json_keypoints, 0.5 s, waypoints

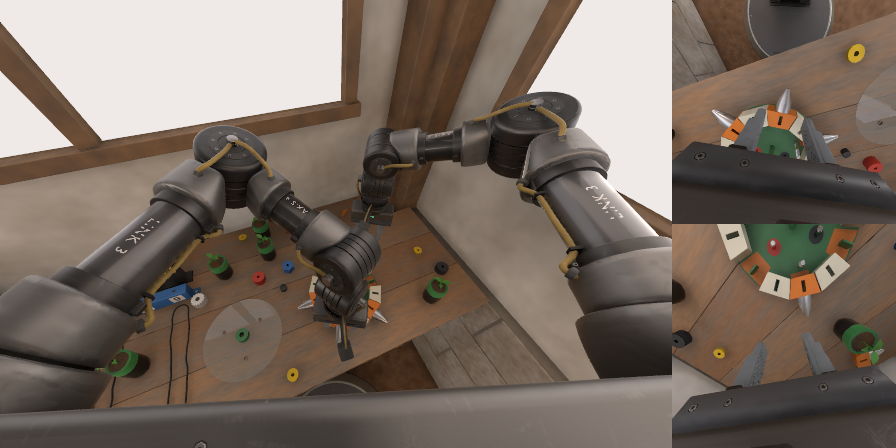R 544 -123 971, 0 0 -100, 20 98 0, 50. L 291 -21 942, 0 0 -100, 19 98 0, 50. Base. Head -3 50. Camera 127 -4 1521, 64 -3 -77, -5 -100 0
{"right": {"points": [543.4, -122.5, 1090.6, 536.7, -157.0, 970.6, 551.1, -88.2, 970.6]}, "left": {"points": [292.0, -21.3, 1061.6, 298.2, 13.4, 941.6, 284.7, -55.6, 941.5]}, "base": [0.0, 0.0, 0.000], "head": [-0.047, 0.874]}

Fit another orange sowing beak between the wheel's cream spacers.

{"right": {"points": [544.7, -122.8, 1090.5, 538.1, -157.3, 970.5, 552.4, -88.4, 970.5]}, "left": {"points": [293.6, -21.6, 1061.4, 299.9, 13.0, 941.4, 286.4, -55.9, 941.4]}, "base": [-29.0, -0.2, 0.021], "head": [-0.046, 0.873]}
